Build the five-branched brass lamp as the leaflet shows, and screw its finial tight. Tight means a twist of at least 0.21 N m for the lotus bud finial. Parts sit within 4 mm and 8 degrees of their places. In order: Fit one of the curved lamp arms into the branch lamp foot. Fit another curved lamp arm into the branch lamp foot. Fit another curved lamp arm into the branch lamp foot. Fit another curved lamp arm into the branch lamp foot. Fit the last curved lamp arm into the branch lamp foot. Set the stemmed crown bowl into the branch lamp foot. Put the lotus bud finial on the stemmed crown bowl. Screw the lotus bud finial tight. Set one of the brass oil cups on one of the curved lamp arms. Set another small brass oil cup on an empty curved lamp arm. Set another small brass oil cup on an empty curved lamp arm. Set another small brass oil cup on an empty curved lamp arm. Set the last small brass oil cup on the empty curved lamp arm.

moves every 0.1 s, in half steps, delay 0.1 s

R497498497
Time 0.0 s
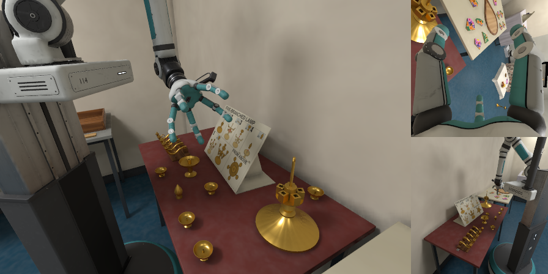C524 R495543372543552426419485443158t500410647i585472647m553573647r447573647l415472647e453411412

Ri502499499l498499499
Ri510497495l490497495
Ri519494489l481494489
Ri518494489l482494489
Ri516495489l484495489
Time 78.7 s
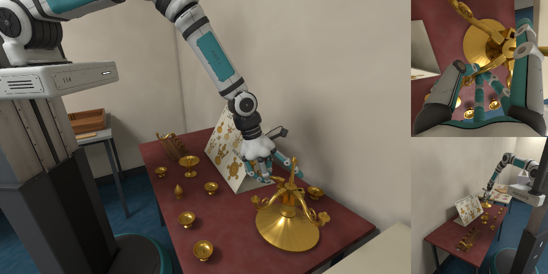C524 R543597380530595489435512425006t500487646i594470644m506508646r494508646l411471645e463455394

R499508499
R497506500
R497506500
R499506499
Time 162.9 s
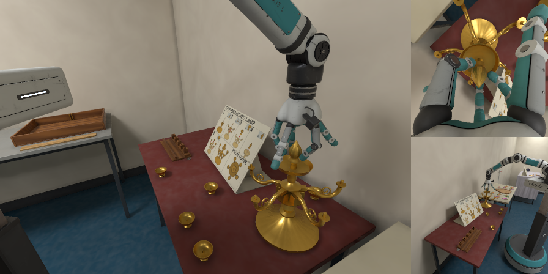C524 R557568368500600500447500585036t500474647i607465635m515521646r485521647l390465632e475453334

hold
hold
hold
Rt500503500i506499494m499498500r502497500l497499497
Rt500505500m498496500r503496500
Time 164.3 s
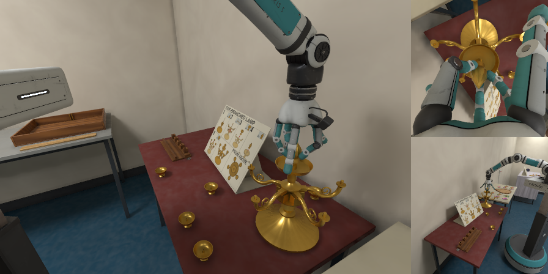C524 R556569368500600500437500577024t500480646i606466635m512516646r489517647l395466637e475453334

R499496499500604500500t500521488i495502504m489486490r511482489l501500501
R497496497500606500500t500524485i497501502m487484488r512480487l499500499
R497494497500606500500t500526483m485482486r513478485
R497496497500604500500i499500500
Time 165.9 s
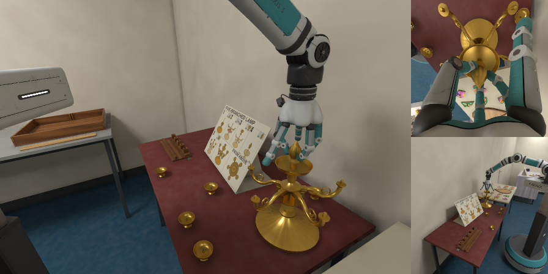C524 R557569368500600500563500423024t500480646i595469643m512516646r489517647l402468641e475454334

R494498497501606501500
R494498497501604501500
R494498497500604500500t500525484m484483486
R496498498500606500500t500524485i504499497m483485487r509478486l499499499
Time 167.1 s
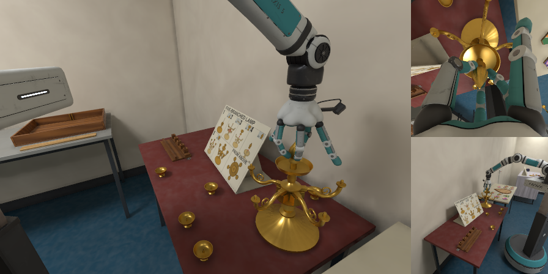C524 R557569368500600500420500441023t500481646i594470644m516512646r492517646l404468642e475454334

Rt500499500i499500500m500501500r499500500
Ri499500501m500501500r499500500
Rr499500500
Rt500500499m500501500r499500500l501500501
Rt500497500i503499498m501504500r496503500l497499498
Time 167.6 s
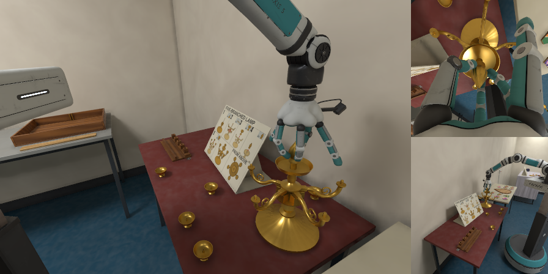C524 R557569368500600500419500441027t500478647i595469643m517514646r491519646l403468642e475454334

Rt500492500i510497493m502508501r492506500l491497494
Rt500490500i509497494m502509501r492506500
Rt500494500i509497493m501508500l492498494
Rt500498500i507498494m500505500r497502500l492498494
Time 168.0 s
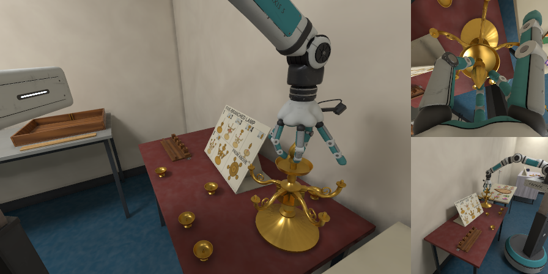C524 R557569368500600500419500441043t500469646i603467638m518521647r484524646l396466637e475454334

Rl493498494
Ri505498495l495498495
hold
Ri504498497l497499497
hold
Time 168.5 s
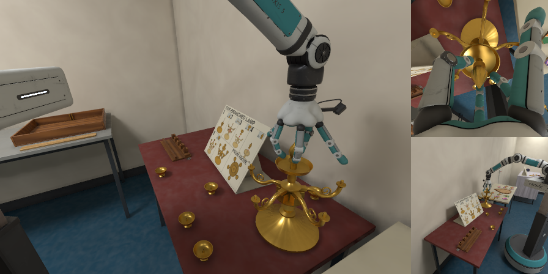C524 R557569368500600500419500441046t500469647i605466636m518525646r482525646l390464632e475454334

Ri504499497
R496494498t500502500i506498495m499498500r501498500
R496480498t500506500m497496500r503495500
R497462500t500509500m495493500r505493500
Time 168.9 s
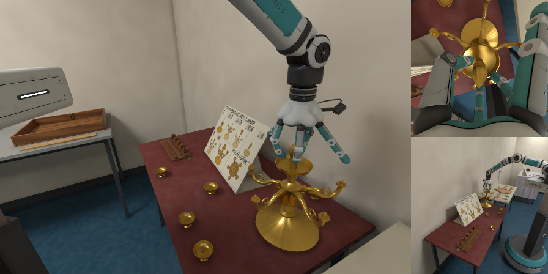C524 R556569368500600500419500441045t500469646i609464632m518525646r482525646l389464631e475454334

R496442498t500510500m493491500r506491500
R485436495499492499500t500511500m493491500r507491500
R457448488496466496500t500505498m497497498r502496498l499500499
R431470484495442494500t500501500m499499500r500499500l498499498
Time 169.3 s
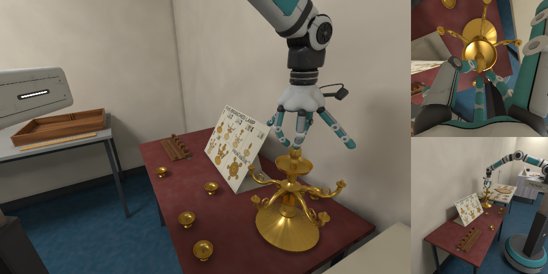C524 R555558368501600500420500439024t500481647i613463629m512516647r488516647l389464631e472445333

R430494485492424494500t500502500m499498500r501498500
R437512487489416494500t500504498i499501501m498496498r503497498l498499498
R443522487487412495500t500499500i500501500m500499500r501500500
R445522487486412496500t500501501m499499501r501499501
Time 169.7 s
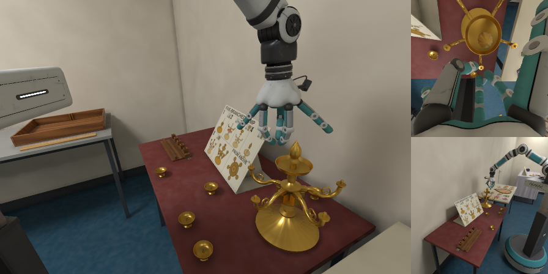C524 R542556365507600496463499407016t500485646i612463629m510513646r490513646l388463630e464431333

R447522489485412498500t500506498i499500501m497496498r503496498l501500500
R447524489483412496500t500499501i501499499m500501501r499500501l500500499
R447526486482414498500t500499500m499500500r499500500l499500499
R448526488482414498500t500506497i498501502m496495497r503495497l499500499
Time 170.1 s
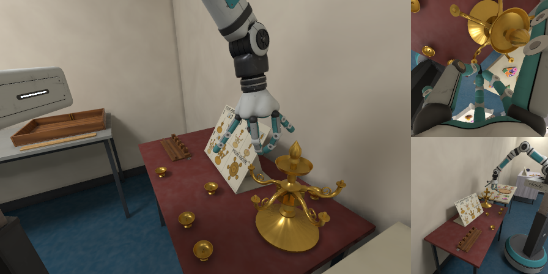C524 R530562363514599491529487405010t500488645i612464630m508511645r492511645l390464632e460426335

R448528488480414499500t500500501i501500500m500500501r501500501l496499496
R448528488477414499500t500504498i498501502m498496498r503497498l498499498
R448528488476416500500t500496503i499500500m502503502r499502502l496499496
R451530488476416500500i501500499l497499498
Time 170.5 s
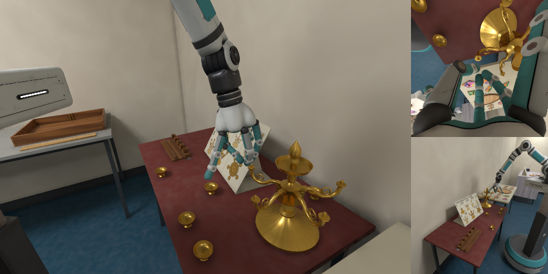C524 R520568360522597488580475446009t500488645i612464630m507510646r492510646l391465633e456423338

R451532488473416500500i504499496l496499496
R450532486472416499500t500499500i504499496
R450532489470416500500i504498496
R451532488469418501500i502499497
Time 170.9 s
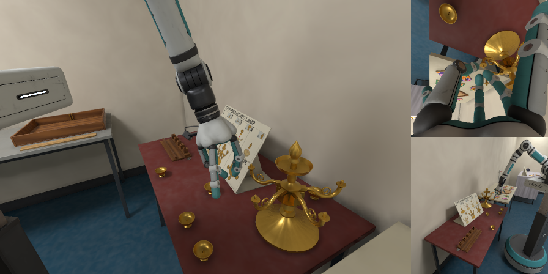C524 R509576358531594486595470511013t500486647i610465632m509512647r492511647l388464630e454424342

R453534486467418500500i503499497
R454534488466418501500
R454536488463418501500i502499498
R454536488462420500500i503499497
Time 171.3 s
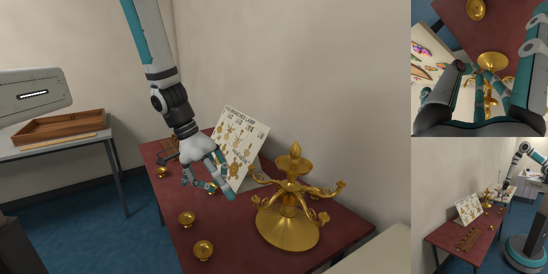C524 R499583356539591485568483571013t500486646i611464631m509512647r491511647l387463629e454428348

R454536488462420500500
R454536488460422501500
R454538488457422501500
R457538488456422499500
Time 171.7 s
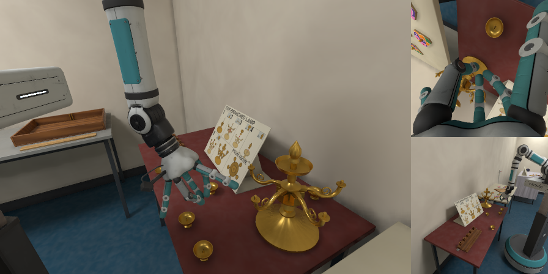C524 R490592354548586485514510599013t500486646i611464631m509512647r491511647l387463629e453436356

R458540487456424499500
R457542485455426498500
R460544485452426498500
R461546487449428497500
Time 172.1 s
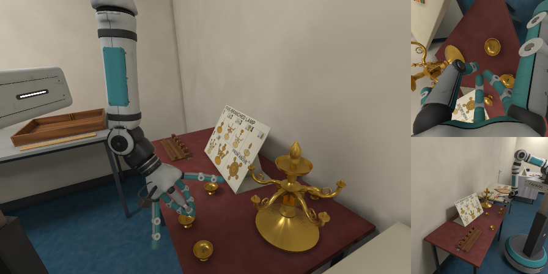C524 R481601351557581487459542581013t500486646i611464631m509512647r491511647l387463629e450448365

R464550487449428497500
R468556483453434496500
R481558485465452497500
R494556487477470499500
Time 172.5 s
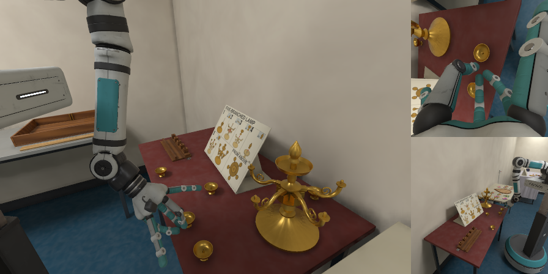C524 R474612349564576490429564528013t500486646i611464631m509512647r491511647l387463629e446465373

R510544491489486499500
R517530492
R511514498500498500500
R503504497
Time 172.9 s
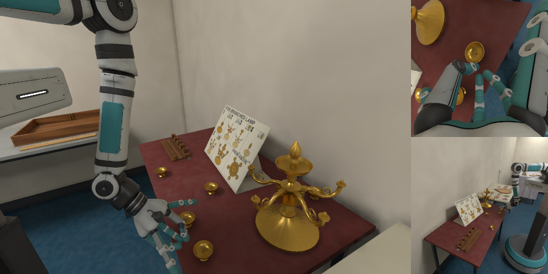C524 R475622347566574490427567511013t500486646i611464631m509512647r491511647l387463629e448477373

hold
hold
R507506499
R516518497
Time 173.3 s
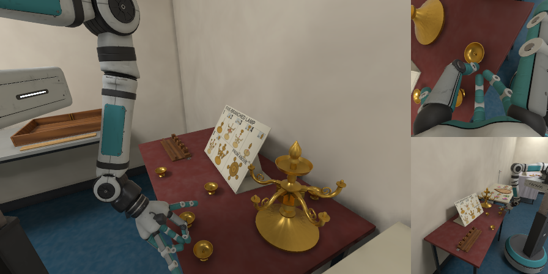C524 R476623347566574491426567510013t500486646i611464631m509512647r491511647l387463629e449478372

R524526494500502500500
R527530494
R524526497
R517520495
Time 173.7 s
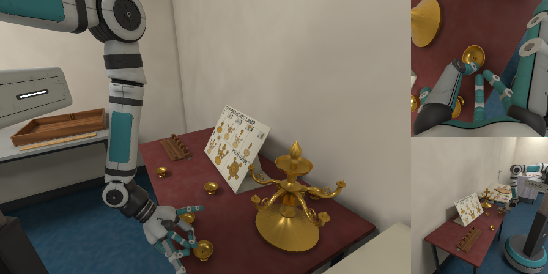C524 R481628346566574490426567511013t500486646i611464631m509512647r491511647l387463629e453483369

R510510496
hold
hold
hold
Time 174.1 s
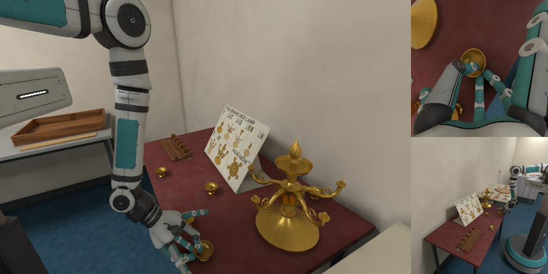C524 R483631346566574490426567511013t500486646i611464631m509512647r491511647l387463629e455485366

Rt500503500i502499498m498497500r502497500
Rt500505500m497496500r503496500
Rm497496500r503496500
Rt500505500m496495500r504496500
Rt500505500m495494501r505495502
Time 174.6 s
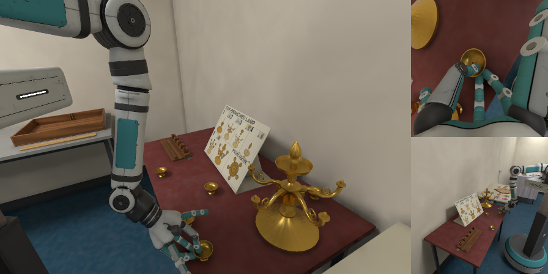C524 R483631346566574490426567511006t500490647i613463629m507509647r493508647l387463629e455485366

Rt500501499m495494501r503496500
Rt500506495i499501501m495494494r505494494l502501502
Rt500513491i496502504m491490489r508490489l505501504
Rt500517489i493502506m490488487r511489488l506502505
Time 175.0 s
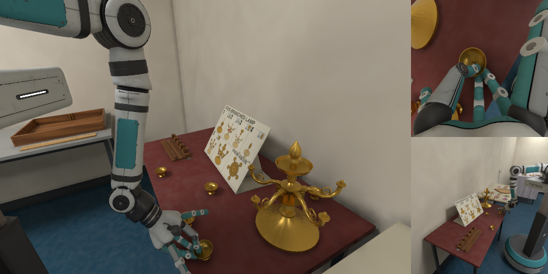C524 R483631346566574490426567511002t500490647i612464630m506506649r493506648l388464630e455485366

Rt500515490i492502506m490489489l506502505
R499492499t500515491i493502506m490488490r511487490l506502505
R499480499i494502505l506502505
R500462503i494502504l506502504
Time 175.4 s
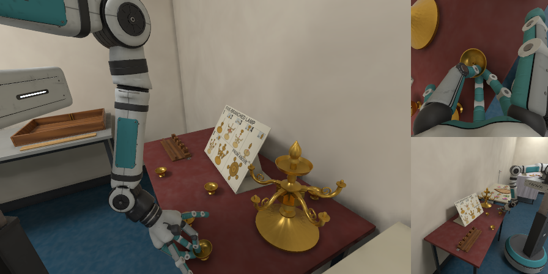C524 R483630346566574490426567511001t500492646i603466637m506506647r494506647l395466636e455485366

R505444509501498499500i496501503l506502504
R515430519500494500500i499500501r511487489l506502504
R525420534499490501500l507502504
R536414548499486501500l507502504
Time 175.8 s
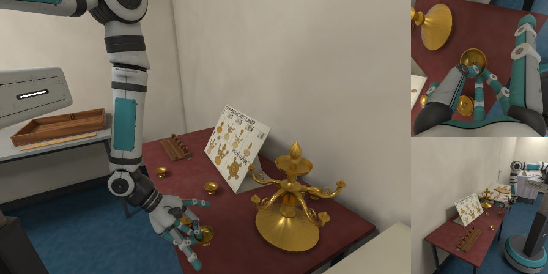C524 R486618349566575492426567508001t500492646i598468641m506506647r494506647l402468641e456473366

R545414559499482501500l507502503
R549416566499482501500
R552418569499482501500
R554422572499482501500m490489491l501501501
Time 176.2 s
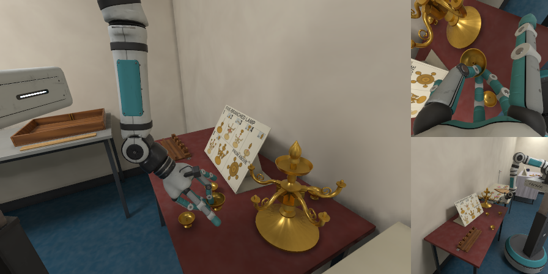C524 R496599363566575500425566498001t500492646i598468641m506506647r494506647l410471644e455453363

R554426575499482501500
R556430576499482501500
R554436575499482501500
R553446571499482501500
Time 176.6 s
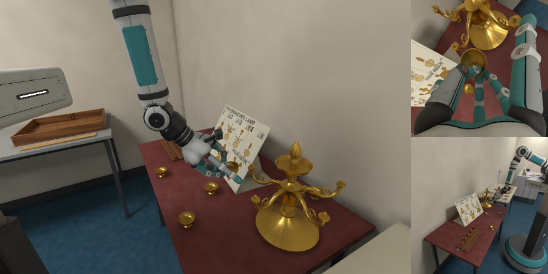C524 R509584380564576508425564486001t500492646i598468641m506506647r494506647l411471645e452438358

R549456566499484501500t500515490m490490492r511486488
R542472559500488500500
R536494548500492500500
R524514532
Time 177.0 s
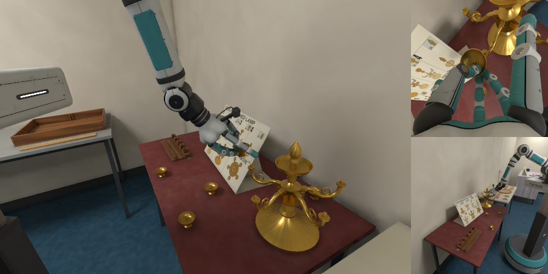C524 R519577394562577513426563477001t500493646i598468641m506507647r494506647l411471645e451434356

R511526515
R500524503
R497512497
hold
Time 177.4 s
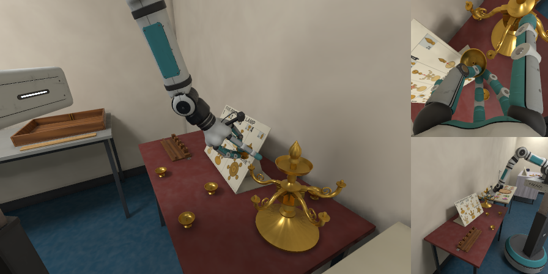C524 R522582397562577514426563477001t500493646i598468641m506507647r494506647l411471645e453440358

hold
hold
R503500489497500500500t501515490m491491492r512485487
R508500479
R511502474499500501500
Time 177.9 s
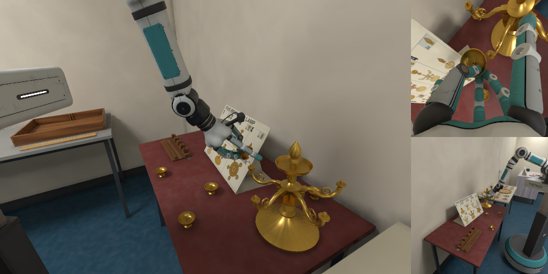C524 R522582397562577513426563476001t500493646i598468641m506507647r494506647l411471645e454441358

R511502474497500503500
R510500478
R506500483
R503500489
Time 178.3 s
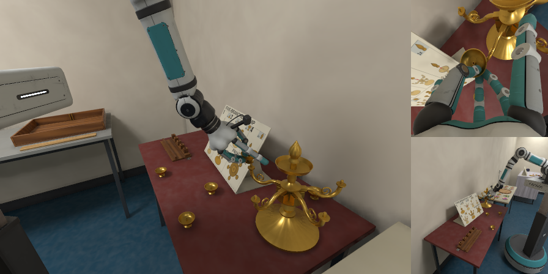C524 R525583391561579512425562475001t500493646i598468641m507507647r495506647l411471645e456441356

hold
R499500496t501515490m491491493r512485487
R497504497
R499506499
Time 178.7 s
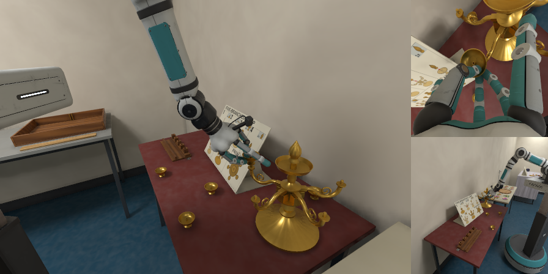C524 R526584390561579512425562475001t500493646i598468641m507507647r495506647l411471645e457441355

R499506499
R500506497t501515490m491492494r513485487
R500508497t501515490
R497506497t501515490
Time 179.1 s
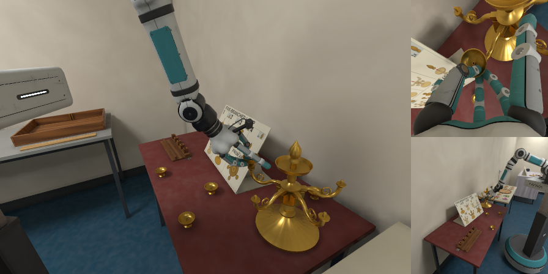C524 R526586390561579512425562475001t500493646i598468641m507507648r495507647l411471645e457443355

R497504497t501515490r513484486
Rt502515490
Rt502515490
Rt502515490
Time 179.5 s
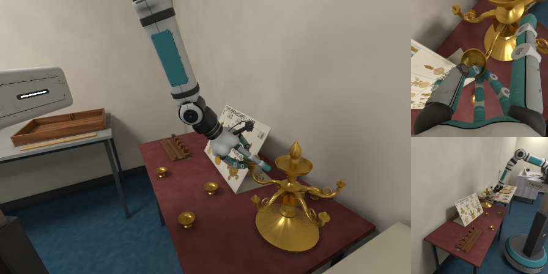C524 R526587390561579512425562475001t500493646i598468641m507507648r495507647l411471645e458444356

Rt502515490
Rt502515490
Rt502515490
R499498499499500501500t501512493i501500499m493494496r510488490
Rt500504498m498498499r504496497
Rt500499500i501500500m500500499r500501500
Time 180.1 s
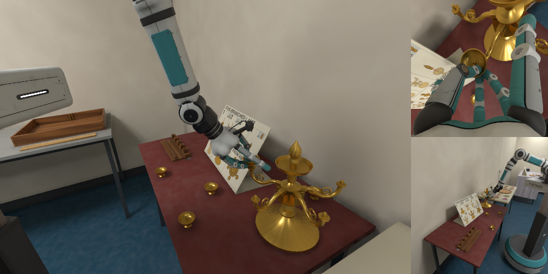C524 R526587390560579511425561475001t500493646i597468642m507507648r495507647l411471645e458444356

Rm500500499
Rt500499499m500501499r500500499
Rm500501499r500500499
Rt500497500i500499500m501502500r499502500
Rt500495500i505498497m502504500r497504500l492497496
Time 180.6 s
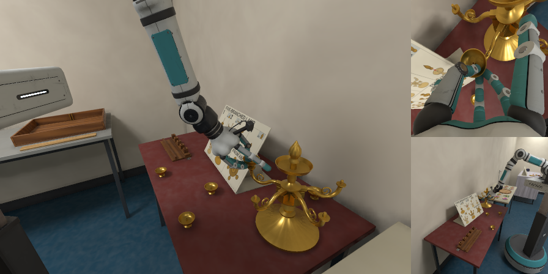C524 R527587390560579511425561475006t500490646i598468641m508509648r494508647l411471645e458444356

Rt500494501i509497493r498503500l487495492
Rt500497501i506498495m500502500l485495490
Rt500499501i510497492m499501499l487496491
Ri509497492m499500499l490497493
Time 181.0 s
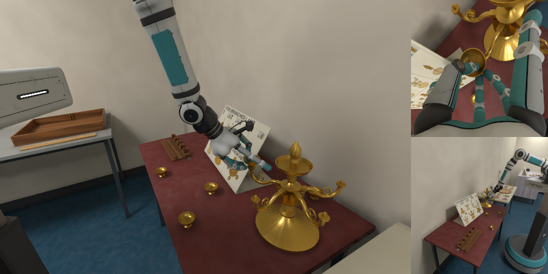C524 R526587390560579511425561475014t500485646i603466638m510512648r492511647l400467639e458444356

Rl493498495
Ri506498494l496498496
Ri504499496l498499498
R496496498i503500498l498499498
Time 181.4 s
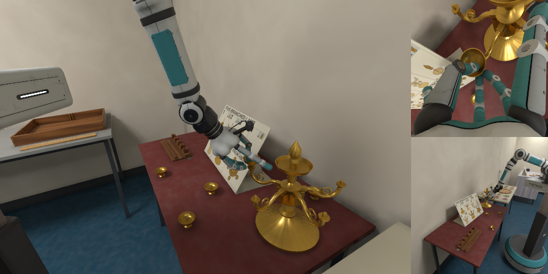C524 R526587390560579511425561475013t500486646i608464633m509512647r491512647l389464631e458444356

R489486497t500499501
R479474495i504499496
R461460492i503499497l499500499
R444456494501498499500t500500499
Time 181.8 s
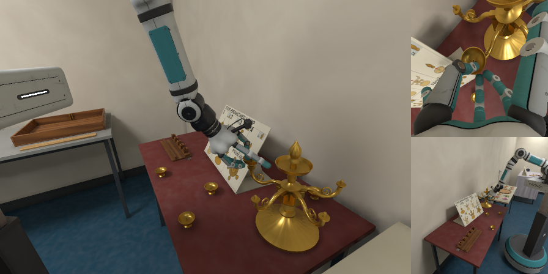C524 R524585390560579511425561475014t500485647i610464632m509512647r491512647l387463629e456441355

R423488508503494497500
R407532519503490497500
R402564529504488496500
R405578532506486497500
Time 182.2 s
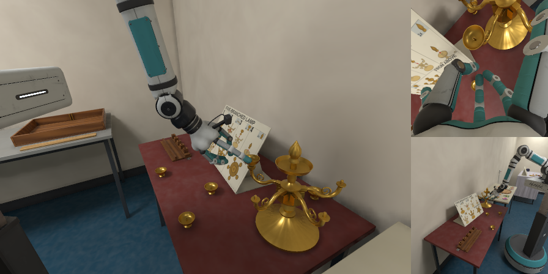C524 R509583392561578515427562472014t500485646i612464630m509512647r491512647l387463629e450437359

R413586533506486497500
R422588533506486497500
R435586532507488499500
R449580530507488499500
